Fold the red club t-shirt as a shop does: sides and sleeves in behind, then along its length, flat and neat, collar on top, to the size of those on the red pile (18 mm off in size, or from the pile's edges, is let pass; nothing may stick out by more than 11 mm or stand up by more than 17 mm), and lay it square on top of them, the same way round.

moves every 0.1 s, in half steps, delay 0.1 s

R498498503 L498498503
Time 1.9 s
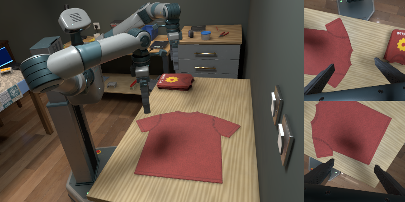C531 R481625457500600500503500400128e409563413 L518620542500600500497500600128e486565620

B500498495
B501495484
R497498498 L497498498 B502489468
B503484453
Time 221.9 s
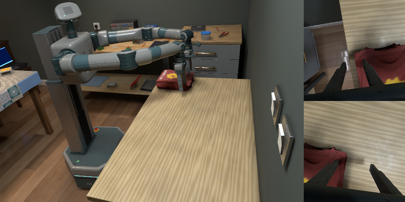C531 R532680590507600498469500405100e456607546 L551680647506600498468500405051e481615702

R504502498 L506502499
R504502498 L506502499
hold
hold
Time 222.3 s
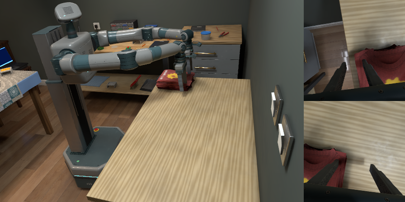C531 R533680590507600498469500405100e456607546 L552680646506600498468500405051e481615701

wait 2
R498490499 L501494498
R497478501 L501488498
R493466500 L500478500
R486460503500500500496e497474501 L499468502
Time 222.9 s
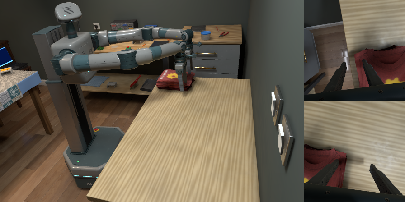C531 R533679590507600498469500405100e456607546 L552679646506600498468500405051e481615700

R478454504 L497460501
R470454506498500499491 L497458501
R461458508 L496458499
R453462512499500497493 L497462501
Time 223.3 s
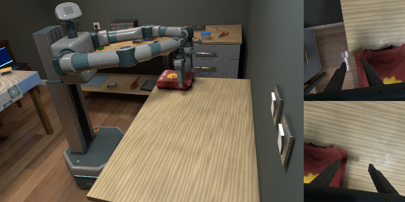C531 R531673590507600498469500405091e455602545 L553674646507600498469500405051e481612700

R445466521 L497466501
R437470530499500497492 L497470501
R430474537
R424478546498500499491
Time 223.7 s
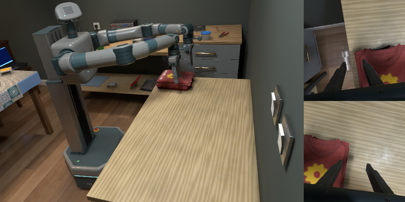C531 R524667593509600497469500405076e452597540 L553669646507600498469500405051e481609700

R423484554500500500500 L497494501
R422488563500500500492
R425494573
R431498579500500500493 L497498498500500500504
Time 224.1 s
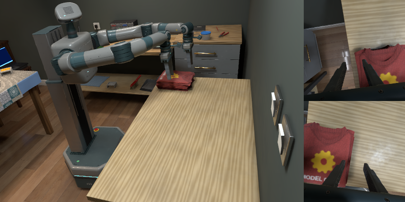C531 R512665601510599496469500405059e451593538 L553668646507600498469500405051e480608700

R439500582502500501500 L493496493
R448504585502500501495 L487496487500500500509
R458506585 L482492481
R466510583501500503496e517502564 L479492477501500503509
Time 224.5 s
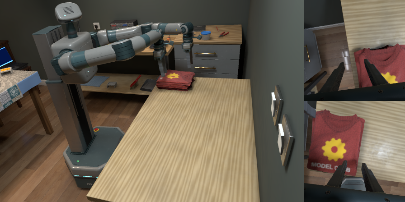C531 R503665614510599497469500405047e453592544 L552668646507600498469500405063e480608699

R476512575502500504500 L477490473
R485514569 L473488468501500503510
R492516559 L471488464501500503500
R496518550501500503500 L468486462502500504511
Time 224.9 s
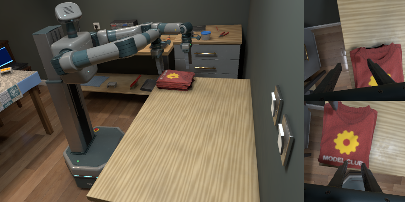C531 R499667627508600497469500405043e455592553 L549666642506600498469500405082e480608698

R499518538 L468486462
R500520529501500503497 L469486460502500504511
R501518517 L469486460
R499518512 L467486459501500503509
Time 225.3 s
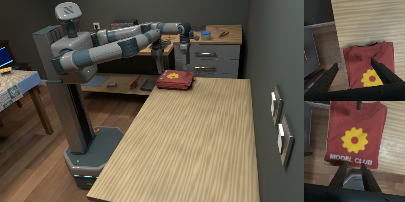C531 R499670634507600497468499405040e457595560 L545665636504600499469500405104e480607695

R498514506 L468486462501500503500
R498514503 L471488464499500504507
R497514501 L473488468
R497516501502500501500 L475490469501500503506
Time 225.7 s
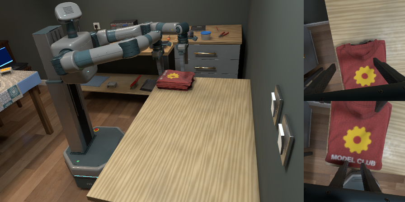C531 R500673635506600497469499405040e458596561 L540663630502600500469500405120e480606692

R498518499 L477490473501500503500
R498520499 L479492477
R497520498 L486494486
R496520499
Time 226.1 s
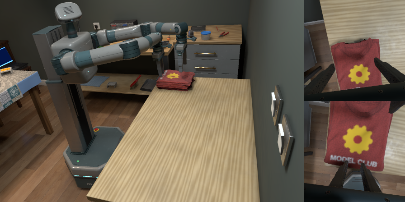C531 R500676636506600498469500405040e458598561 L537662626501600500469500405126e480605690

R496518499
R497514501501500503511
R498510499
hold
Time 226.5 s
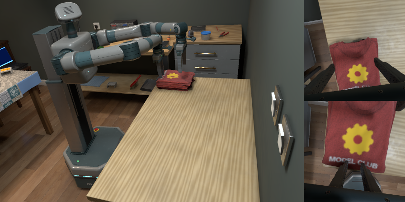C531 R499679636505600498469500405048e458600561 L536661625500600500469500405126e480605689

R498502499500500500500
R498500499500500500512
hold
R497500501500500500511
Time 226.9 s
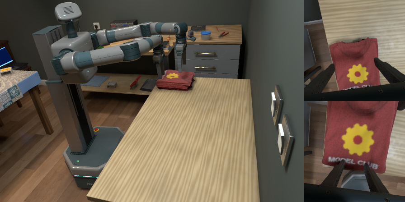C531 R499679636504600498468500405062e458601561 L536661625500600500469500405126e480605689

hold
R496502499499500497512
hold
R497502498500500500511
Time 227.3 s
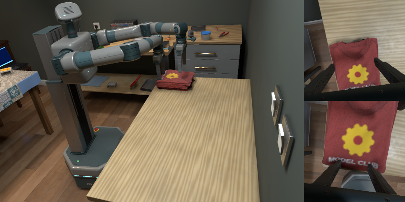C531 R499679636504600498468500405084e458601561 L536661625500600500469500405126e480605689

R498500499500500500500
R498500499500500500512
hold
R498500499500500500511
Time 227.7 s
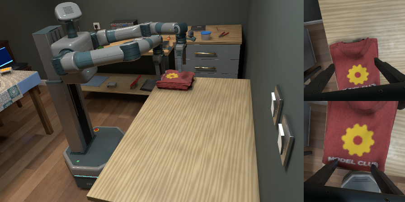C531 R499679636505600498468500405106e458601561 L536661625500600500469500405126e480605689

hold
R497502501500500500511
hold
hold
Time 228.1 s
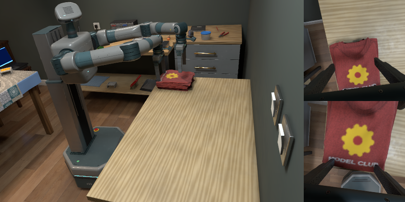C531 R499679636505600498468500405127e458601561 L536661625500600500469500405126e480605689

R496502499
R496506499
R496508499
hold
R496508499
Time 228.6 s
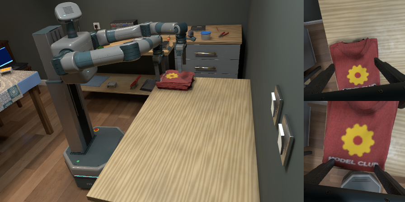C531 R499680636505600498469500405127e458601561 L536661625500600500469500405126e480605689

hold
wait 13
R497500501
R497494501
R498484499
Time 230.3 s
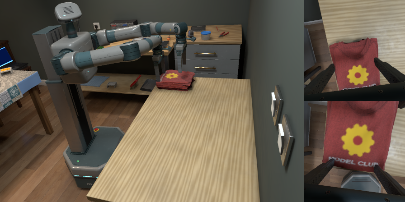C531 R499680636505600498469500405127e458601561 L536661625500600500469500405126e480605689

R498476499500500500500
R498466499
R498460499499500497500
R501456498
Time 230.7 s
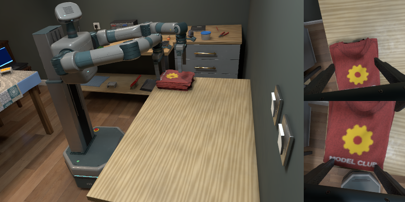C531 R499676636505600498469500405128e458599561 L536661625500600500469500405126e480605689

R501452498499500494500
R504450498
R504450498499500494500
R504452498499500494500
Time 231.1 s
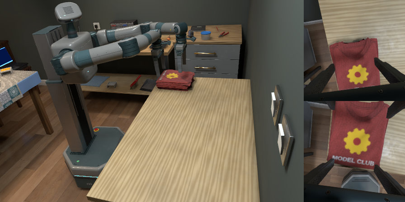C531 R499669636507600498469500405128e457595561 L536661625500600500469500405126e480605689

R504454498497500493500
R504460498
R504464498498500496500
R501474498499500497500
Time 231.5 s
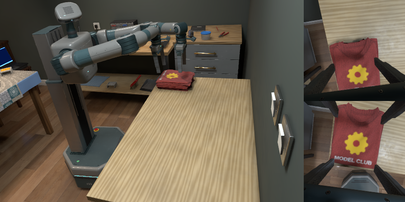C531 R500662635510599496469500405128e456591561 L536661625500600500469500405126e480605689

hold
hold
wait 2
R493492493 L497490508
R487484484e494486487 L499482519
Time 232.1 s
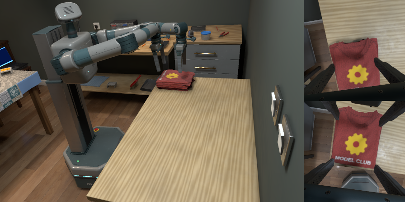C531 R501660635511599496469500405128e456589561 L536661625500600500469500405126e480605689

R482474476e491480477 L502472530
R477470470 L502468537
R473466468 L500464543
R469464463 L498462547
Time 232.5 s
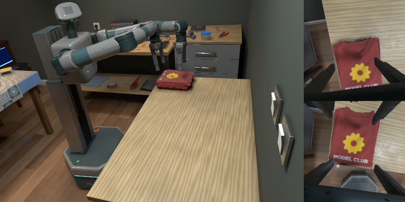C531 R499657632511599496469500405128e455586558 L536658629500600500469500405126e480603692

R467462459 L495460554
R463462454 L493458558
R460462452 L490458563
R458462451 L486458565
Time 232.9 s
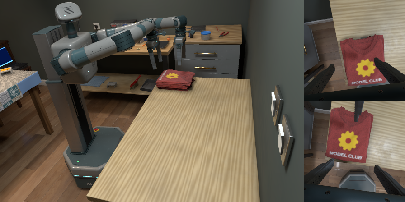C531 R494652626512599496469500405128e452582551 L537653637500600500469500405126e480600699

R457462450 L483460568
R454464450 L481460569
R452466449 L475464570
R452468449 L472466570e482474563
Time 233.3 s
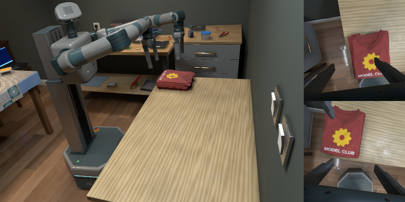C531 R487646619512599496469500405128e448579542 L535647647501600499469500405126e478598709

R452470449 L468470570e478466565
R453474452 L466472569e476466565
R454476453 L464476565e478480562
R455480456 L463478562
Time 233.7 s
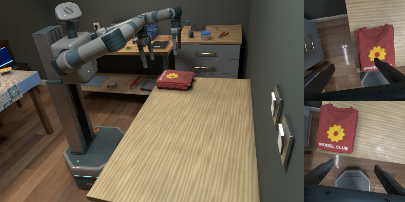C531 R480642611512599497469500405128e443576534 L531642658501600500469500405126e475593721

R458482458 L466482559
R461486462 L466484554
R464486467 L468486548e477486545
R468490472 L471488541e478478536
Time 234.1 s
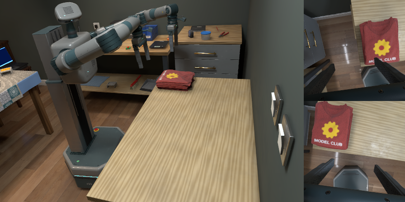C531 R474639605512599496469500405128e439574527 L526639668501600499469500405126e471592731

R479492481 L480492527e486480522
hold
R494498494
L497498501
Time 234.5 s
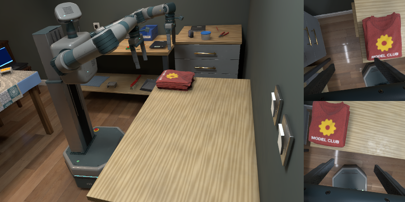C531 R470638601512599496469500405128e436574523 L523638673500600500469500405126e468589736

hold
hold
hold
hold
hold
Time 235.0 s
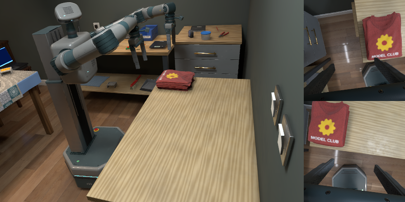C531 R470638601511599496469500405128e436574523 L523638673500600500469500405126e468588737

L497496498
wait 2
R501500506501506498497 L507500493
R505504511501514498493 L517504485
R511510517503520499500e509496518 L530510477
R514514519503526499494e512498522 L536512471
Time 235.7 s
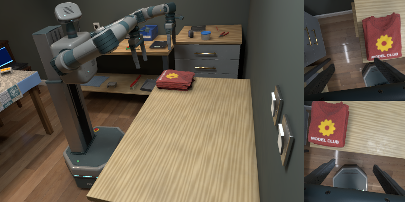C531 R470638602511599496466500406121e437574523 L524638673500600500469500405126e469589735

R516516523504528498500 L538514465
R516518523504532498494 L537516462
R516520527504534498500 L539518456
R519524529504536498493 L539520452
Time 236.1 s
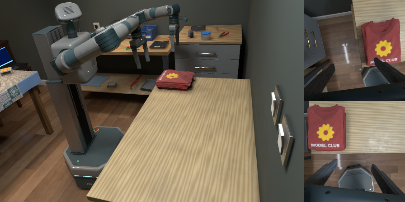C531 R473641605511599496453502412109e438573527 L530640668500600500469499405126e472589728

R521528530506540499500 L537520448
R522530532506542499493 L535522444
R523530534507544497500 L530524441
R523532537505544496492 L526526436
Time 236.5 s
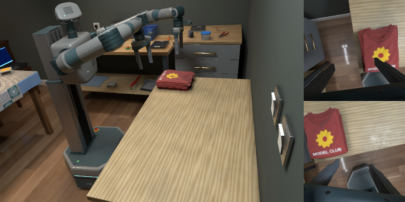C531 R476645610511599496435504424095e442575532 L536644660500600500469499405126e475591718

R523536537505546496500 L520526434
R525536538507546497493 L514524432
R525538538507548497500e522514543 L509526432
R528538538507548497492 L505526431
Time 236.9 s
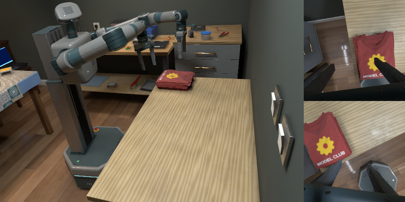C531 R481651615511599496419507442080e445576538 L540648650500600500469500405126e478593707

R526538537507548497500 L499524432
R527538539507548497493 L497522436
R525538538507546497500 L492520440
R525538538507546497493 L490520443
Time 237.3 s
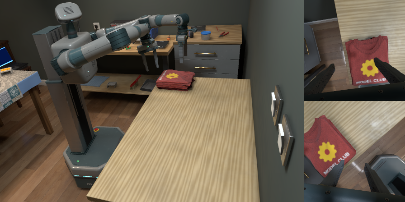C531 R485657621511599496406509466065e449578545 L540652639500600500469500405126e479595698

R524538535505546496500 L488518449
R523538534504544498494 L489516455
R523536534504542498500 L491510470
R521534533506540499494
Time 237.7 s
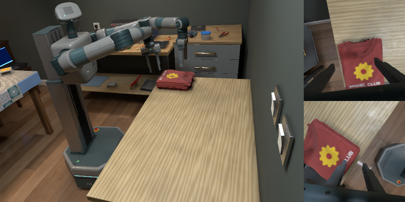C531 R490663627511599496401511491052e452582552 L539655631500600500469500405126e479597692

R521532530507538497500
R517530528505536496496 L497498498
R517528525504532498500
R515526524504530498497
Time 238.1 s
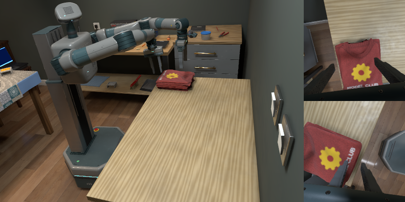C531 R493669632511599496401511512042e454585557 L538656629500600500469500405126e479597690

R514522522504526498500
R511520519504524498500e507512526
R508514513
hold
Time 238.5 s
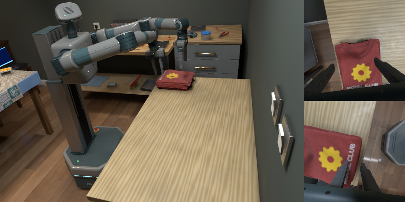C531 R496673636511599496405512527039e456588562 L538656628500600500469500405126e479597690

R501500503
hold
hold
R497502501
R498506499
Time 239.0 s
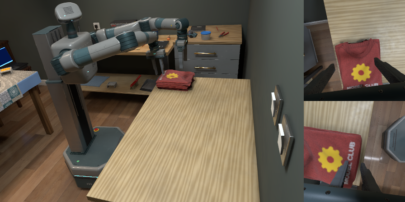C531 R497674636511599496406512531039e456587563 L538656628500600500469500405126e479597690

R497512498
R497516498
R497520498
R497522501
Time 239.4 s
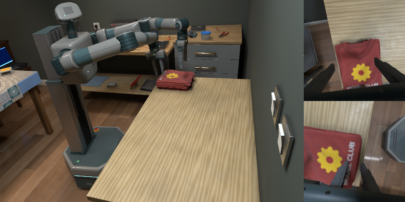C531 R497675636511599496406512531039e456588563 L538656629500600500469500405126e479597690

R497522501
R497520501
R497516501
R498514499500500500496
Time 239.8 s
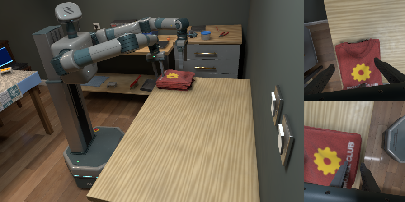C531 R497679636511599496406512531039e457591563 L538656629500600500469500405126e479597690

hold
R501504498500500500496
R501502498
R502500497500500500496
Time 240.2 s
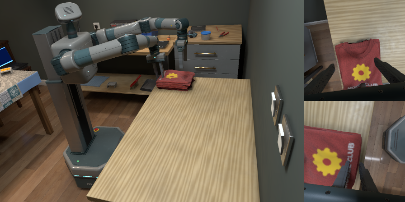C531 R497681636512599496406512531031e457592563 L538656629500600500469500405126e479597690

R504500498
R504500498500500500496
R504500498
R502500497500500500496
